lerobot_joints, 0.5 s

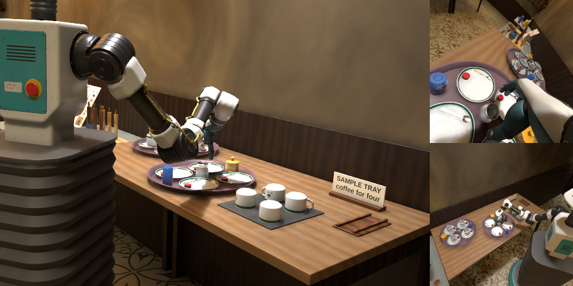R joints 31 22 89 50 -93 -44, 540 -283 904, 0 0 -100, 61 79 0, 84, tips 15 -3 124, 24 96 126, 6 96 125, -10 41 66, -21 40 59. Torso joints 369. Base. Camera -1077 -762 1320, 94 25 -22, 27 -96 5
{"j1.pos": 30.8, "j2.pos": 22.0, "j3.pos": 88.9, "j4.pos": 50.5, "j5.pos": -93.2, "j6.pos": -44.4, "grip.pos": 88, "thumb_x.pos": 14.7, "thumb_y.pos": -2.8, "thumb_z.pos": 124.3, "index_x.pos": 23.8, "index_y.pos": 96.1, "index_z.pos": 125.6, "middle_x.pos": 6.5, "middle_y.pos": 96.4, "middle_z.pos": 125.3, "ring_x.pos": -9.9, "ring_y.pos": 40.7, "ring_z.pos": 65.9, "little_x.pos": -21.2, "little_y.pos": 39.7, "little_z.pos": 59.0, "t1.pos": 368.5, "forward.pos": 0.0, "left.pos": 0.0, "turn_left.pos": 0.0}

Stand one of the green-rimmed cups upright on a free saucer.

{"j1.pos": 25.2, "j2.pos": 27.3, "j3.pos": 95.3, "j4.pos": 48.6, "j5.pos": -85.7, "j6.pos": -22.7, "grip.pos": 92, "thumb_x.pos": 14.8, "thumb_y.pos": -4.9, "thumb_z.pos": 124.2, "index_x.pos": 23.8, "index_y.pos": 97.7, "index_z.pos": 125.5, "middle_x.pos": 6.4, "middle_y.pos": 98.4, "middle_z.pos": 125.2, "ring_x.pos": -9.9, "ring_y.pos": 40.0, "ring_z.pos": 65.8, "little_x.pos": -21.6, "little_y.pos": 38.7, "little_z.pos": 59.6, "t1.pos": 368.5, "forward.pos": 0.1, "left.pos": 0.0, "turn_left.pos": 0.0}
